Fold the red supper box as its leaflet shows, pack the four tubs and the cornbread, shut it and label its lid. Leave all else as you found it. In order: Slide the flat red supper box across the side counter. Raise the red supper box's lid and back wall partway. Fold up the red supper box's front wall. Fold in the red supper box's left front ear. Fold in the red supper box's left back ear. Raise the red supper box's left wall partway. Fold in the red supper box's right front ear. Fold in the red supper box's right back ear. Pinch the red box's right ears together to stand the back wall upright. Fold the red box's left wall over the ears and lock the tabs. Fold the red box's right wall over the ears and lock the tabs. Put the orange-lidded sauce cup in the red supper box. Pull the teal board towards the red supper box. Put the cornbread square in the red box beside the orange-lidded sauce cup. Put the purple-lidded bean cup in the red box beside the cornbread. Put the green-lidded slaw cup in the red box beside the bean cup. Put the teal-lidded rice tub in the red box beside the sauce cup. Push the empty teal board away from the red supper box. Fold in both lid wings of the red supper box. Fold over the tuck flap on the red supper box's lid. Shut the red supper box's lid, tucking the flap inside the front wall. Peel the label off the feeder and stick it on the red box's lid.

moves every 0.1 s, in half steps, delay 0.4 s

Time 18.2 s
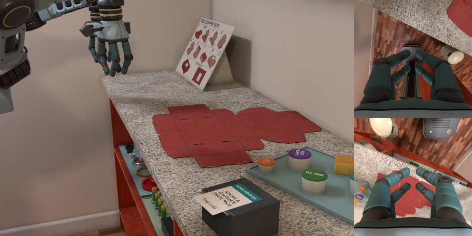C518 R457559538500600500436500577007t519489630i519511630m481511630r481489630e414508476 L431570630500600500564500423008t519512630i519488630m481488630r481512630e361534657

L495496496 B527468430
Ri500501501 B526469433
B524472439
B520478449
B515484463
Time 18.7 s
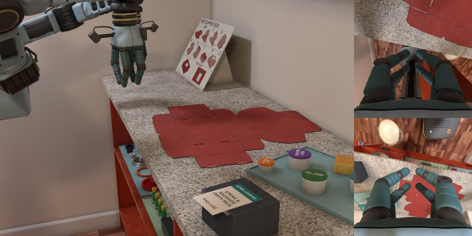C518 R470560509500600500454500589011t519486631i519513630m481513631r481487630e413508459 L465570604499600500546500411011t519514631i519486631m481486631r481514631e398534647

B509491480
hold
hold
hold
hold
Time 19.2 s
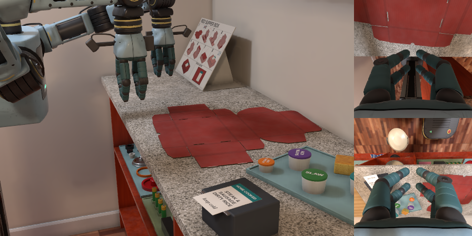C518 R475560481500600500472500596012t519486631i519514631m481514631r481486631e409508442 L488570576499600500529500404011t519514631i519486631m481486631r481514631e433534629

hold
hold
hold
hold
hold
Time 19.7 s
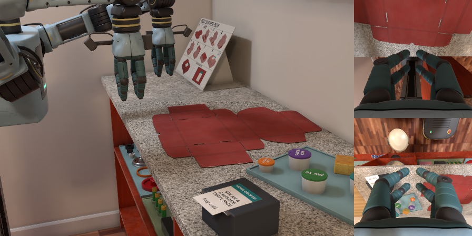C518 R474560481500600500472500596012t519486631i519514631m481514631r481486631e409508441 L487570576500600500528500404011t519514631i519486631m481486631r481514631e435534628

hold
hold
L498500499
L496502493494500500500
L494506478483502502500e501506504
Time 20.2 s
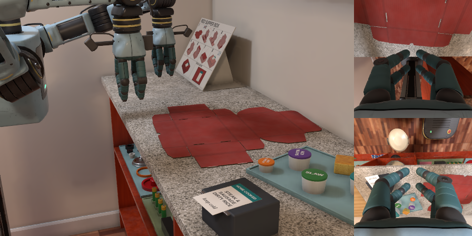C518 R474560481500600500472500596012t519486631i519514631m481514631r481486631e409508441 L487570576500600500528500404011t519514631i519486631m481486631r481514631e435534628

L493510459468504504500e499510510
L490510437455504504500e498514514
L487504418440500507500e499520518
L486490401425496511500e498526522
L489470389409490515500e494532529
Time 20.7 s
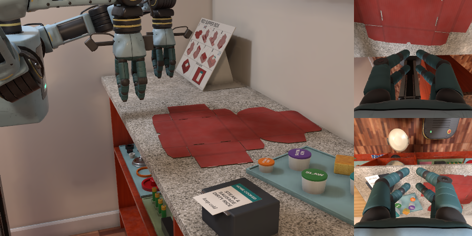C518 R474560481500600500472500596012t519486631i519514631m481514631r481486631e409508441 L487571573499600494528494404011t519514631i519486631m481486631r481514631e435535628

L495446389398480518500e493536533
L509418399390468524500e492544535
L532394422384454531500e490546539
L562380457382440538500e485548541
L596382503385424548500e480552544
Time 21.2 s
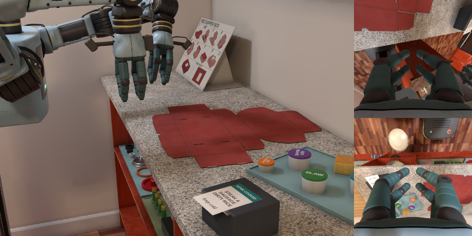C518 R474560481500600500472500596012t519486631i519514631m481514631r481486631e409508441 L485569550492583444532449420012t519514631i519486631m481486631r481514631e434539632

L629404558391410557500e479554546
L653444610401400566500e473554547
L661496656416392574500e471550544
L651552692434388582500e468546543
L626598717454390585500e466540541
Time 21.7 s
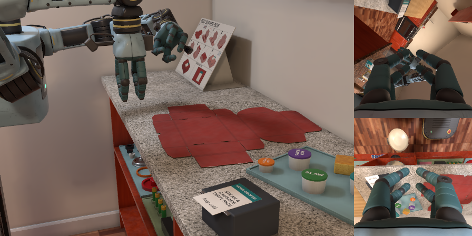C518 R474560481500600500472500596012t519486631i519514631m481514631r481486631e409509441 L498543537516511402568427503012t519514631i519486631m481486631r481514631e432547640

L585628730472396588500e464532540
L537638730490406589500e465520538
L489634717504420590500e463508538
L449620695515440591500e463498536
L419598669518458588500e466490532
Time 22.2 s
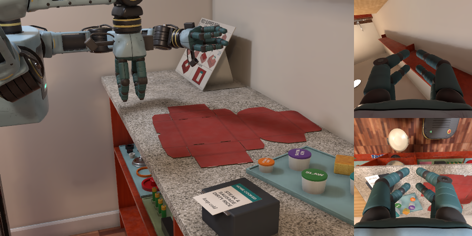C518 R474560481500600500472500596012t519486631i519514631m481514631r481486631e409508441 L533548576585498447552491585012t519514631i519486631m481486631r481514631e425556650

L400576639517476583500e467490528
L392554609513490576500e470486525
L394536583509500567500e476484520
L405522561505504557500e479490515
L420508544502508546500
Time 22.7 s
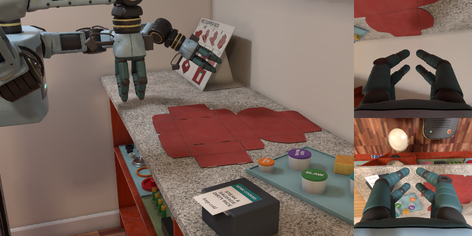C518 R474560481500600500472500596012t519486631i519514631m481514631r481486631e409509441 L527577622581558495504503600012t519514631i519486631m481486631r481514631e416559659

L438504529501508534500
L460500516501506521500
L479500509
hold
hold
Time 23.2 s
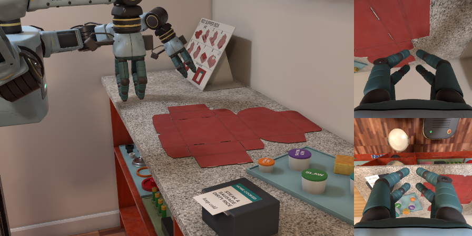C518 R474560481500600500472500596012t519486631i519514631m481514631r481486631e409508441 L505584638548588498505500600012t519514631i519486631m481486631r481514631e410556664

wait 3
L498498499
L499498498
hold
L498500499
hold
hold
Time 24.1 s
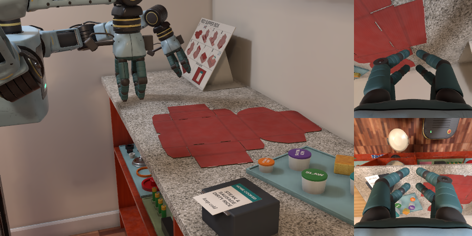C518 R474560481500600500472500596012t519486631i519514631m481514631r481486631e409508441 L502585640542591498506500600012t519514631i519486631m481486631r481514631e409556665

R498500501
R499502510509496498500
R505506528524488496500e503514490
R512508549541480493500e505524483
R520504572559474487500e506534477
R528494595576468479500e511548468
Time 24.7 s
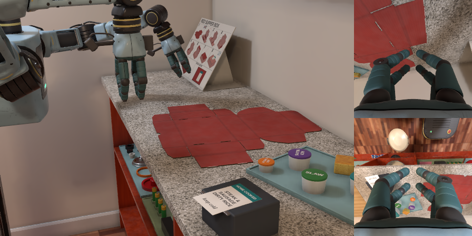C518 R474560481500600500472500596012t519486631i519514631m481514631r481486631e409508441 L502585639542591498506500600012t519514631i519486631m481486631r481514631e409556665

R538474612591468469500e516562463
R550448621605470458500e521576460
R563420619614480448500e529586462
R579396604618496441500e538596467
R596384580614516440500e549602474
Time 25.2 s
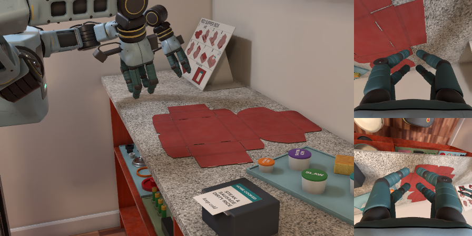C518 R479560497505591540453467582012t519486631i519514631m481514631r481486631e410514437 L502585639542591498506500600012t519514631i519486631m481486631r481514631e409556665

R614392552605536448500e560604485
R631422529590554460500e573600499
R640472519565568480500e582598512
R635534528534572503500e591594525
R621588541499568518500
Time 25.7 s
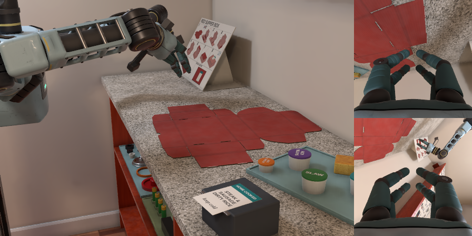C518 R497539521527523594427442535012t519486631i519514631m481514631r481486631e417533429 L502585639542591498506500600012t519514631i519486631m481486631r481514631e409556665

R604604543464558517500
R588598534437544512500e590538558
R567590529419528507500e578528556
R544590530410510511500e573516559
R518594532406496518500e567504560
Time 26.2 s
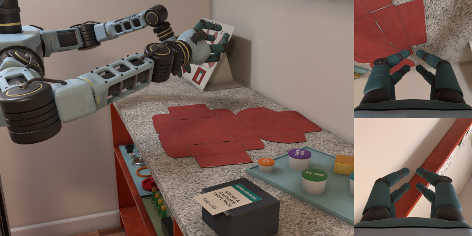C518 R528541527569492572441435549012t519486631i519514631m481514631r481486631e435554432 L502585639542591498506500600012t519514631i519486631m481486631r481514631e409555665

R498600516412490534500e559494557
R477598492427494548500e545494548
R462586471439500556500e535490539
R452570462450502555500
R450552464458500549500
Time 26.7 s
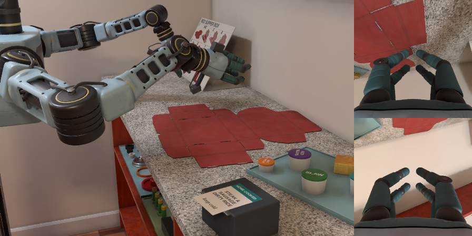C518 R541563534576538552454475585012t519486631i519514631m481514631r481486631e452559444 L502585639542591498506500600012t519514631i519486631m481486631r481514631e409556665

R452538470466498542500
R457526476472496534500
R467516483481496524500
R480506488488498515500
hold
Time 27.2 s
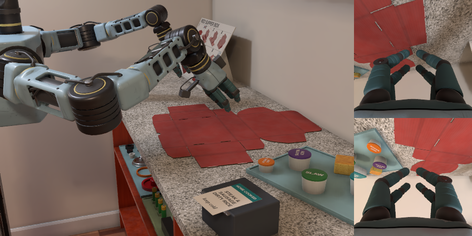C518 R531582527551581528457496590012t519486631i519514631m481514631r481486631e459557451 L502585639542591498506500600012t519514631i519486631m481486631r481514631e409556665

hold
hold
hold
hold
R496498499
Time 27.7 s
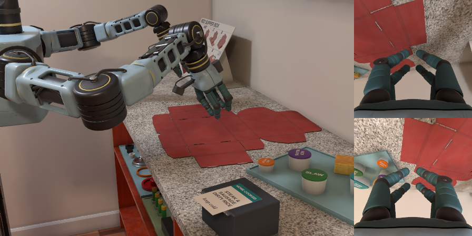C518 R526585524538591519455500589012t519486631i519514631m481514631r481486631e461556454 L502585639542591498506500600012t519514631i519486631m481486631r481514631e409556665

R494498498
hold
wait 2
R535512508 L535512508
R574526516 L574526516
R602538521 L602538520
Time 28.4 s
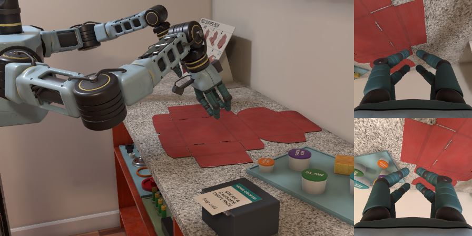C518 R526585524538591519455500590012t519486631i519514631m481514631r481486631e461556454 L502585640542591498506500600012t519514631i519486631m481486631r481514631e409556665

R608544523 L608542521
R600546521 L601546519
R586550517 L588550518
R569560515 L569560515
R551568512 L549566509
R529550506 L528548505
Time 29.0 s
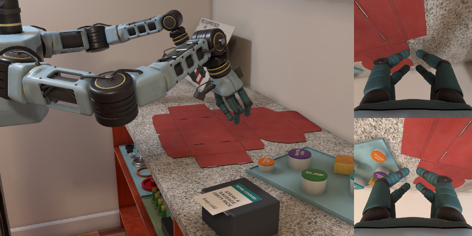C518 R542591527536591519455499589012t519486631i519514631m481514631r481486631e467558465 L518591643541591497507501600012t519514631i519486631m481486631r481514631e421556655

L510524503
R500504500
hold
hold
hold
